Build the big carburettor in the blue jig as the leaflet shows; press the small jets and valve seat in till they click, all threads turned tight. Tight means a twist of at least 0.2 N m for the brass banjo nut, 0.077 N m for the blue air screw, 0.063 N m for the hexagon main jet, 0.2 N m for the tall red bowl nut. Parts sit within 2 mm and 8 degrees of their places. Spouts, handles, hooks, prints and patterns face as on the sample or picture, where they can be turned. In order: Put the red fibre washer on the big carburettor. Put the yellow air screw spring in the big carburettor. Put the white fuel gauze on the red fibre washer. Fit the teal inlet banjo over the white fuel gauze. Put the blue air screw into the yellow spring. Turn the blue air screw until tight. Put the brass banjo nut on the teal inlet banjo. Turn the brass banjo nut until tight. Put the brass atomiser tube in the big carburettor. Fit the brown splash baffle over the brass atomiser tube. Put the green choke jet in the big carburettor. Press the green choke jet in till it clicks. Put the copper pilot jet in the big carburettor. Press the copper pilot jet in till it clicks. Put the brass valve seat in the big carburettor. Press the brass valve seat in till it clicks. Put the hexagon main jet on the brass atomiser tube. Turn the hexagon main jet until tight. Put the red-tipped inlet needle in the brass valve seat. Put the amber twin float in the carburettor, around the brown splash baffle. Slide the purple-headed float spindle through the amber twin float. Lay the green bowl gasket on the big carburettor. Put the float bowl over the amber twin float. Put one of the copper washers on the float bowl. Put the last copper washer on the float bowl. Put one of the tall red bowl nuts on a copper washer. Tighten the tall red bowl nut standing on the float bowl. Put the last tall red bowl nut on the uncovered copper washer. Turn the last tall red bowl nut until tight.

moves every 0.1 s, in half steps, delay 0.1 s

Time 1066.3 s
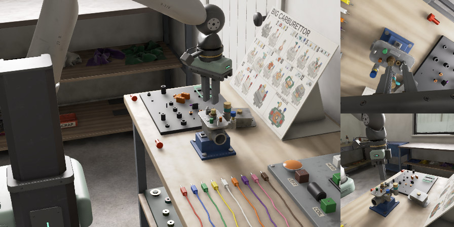C526 R523665601502600506423497563019e441571577

R461520573520470496500
R464524573522470495500
R463524572521470493500e499498494
R465526571521470493500
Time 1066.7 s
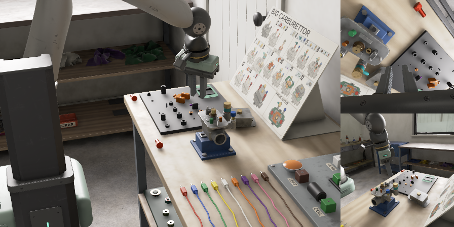C526 R515668617502597523410492544019e438570577

R462526570522470495500
R463526572522470495500
R465526571522470495500
R462526570522470495500
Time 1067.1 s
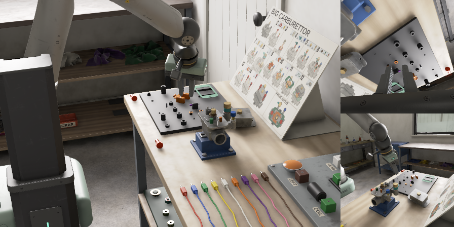C526 R507674632500592538403491520019e439570577

R462526570522470495500
R463526572522470495500
R465528571522470495500
R465528566520472494500e547522502
